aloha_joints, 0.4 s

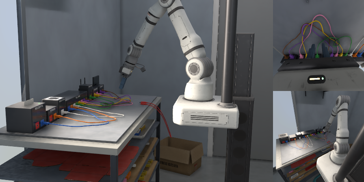R joints 26 23 123 32 18 -59, 523 -182 114, 35 2 -94, -8 100 -1, 23. Torso joints 546. Base. Camera -19 1758 434, 22 -96 -17, -97 -23 0
[0.449, 0.400, 2.151, 0.551, 0.320, -1.028, 0.21, 0.546, 0.000, 0.000, 0.000]

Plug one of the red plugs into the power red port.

[0.574, 0.279, 2.423, 0.946, 0.264, -1.595, 0.21, 0.546, 0.000, 0.000, 0.000]
